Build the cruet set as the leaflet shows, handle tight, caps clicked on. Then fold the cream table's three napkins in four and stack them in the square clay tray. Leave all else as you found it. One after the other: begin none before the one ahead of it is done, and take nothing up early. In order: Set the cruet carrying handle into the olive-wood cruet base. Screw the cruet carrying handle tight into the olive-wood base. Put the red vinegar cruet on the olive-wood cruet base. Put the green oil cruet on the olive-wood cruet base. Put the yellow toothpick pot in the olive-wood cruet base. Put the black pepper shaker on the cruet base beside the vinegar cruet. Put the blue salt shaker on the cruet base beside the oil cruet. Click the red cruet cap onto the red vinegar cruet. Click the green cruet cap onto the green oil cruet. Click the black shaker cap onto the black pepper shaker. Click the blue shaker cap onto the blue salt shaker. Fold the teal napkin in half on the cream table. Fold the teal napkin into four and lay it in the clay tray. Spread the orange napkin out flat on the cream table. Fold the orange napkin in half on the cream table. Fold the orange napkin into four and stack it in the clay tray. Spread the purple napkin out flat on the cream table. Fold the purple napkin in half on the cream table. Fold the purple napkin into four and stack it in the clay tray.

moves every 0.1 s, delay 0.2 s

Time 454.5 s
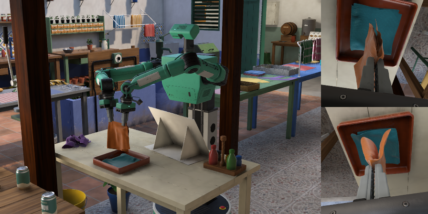C514 R429669828510596476566511574003e407620933 L450669810487599496434489426003e545581813

R489508472497500502500 L489509472498500503500
R489508472497500503500 L489508472498500503500e490519502
R490507474 L490507473497500502500
R491506477498500502500 L492506477497500502500
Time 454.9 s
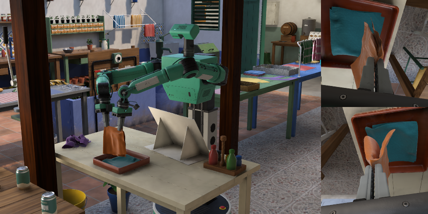C514 R425673816508596472566516574003e412621924 L445672798484599493434484426003e542588812

R493504483498500502500 L494504484498500502500
R496502489498500502500 L496503489
R499500495 L498500494499500501500
hold
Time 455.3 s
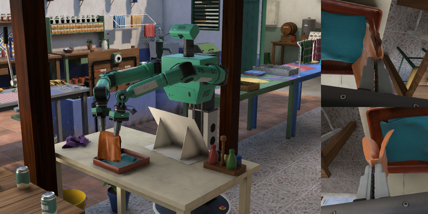C514 R420676806505595470565519573003e417623916 L441676788482598490435481427003e539594813

R501499501500500500495
hold
hold
hold
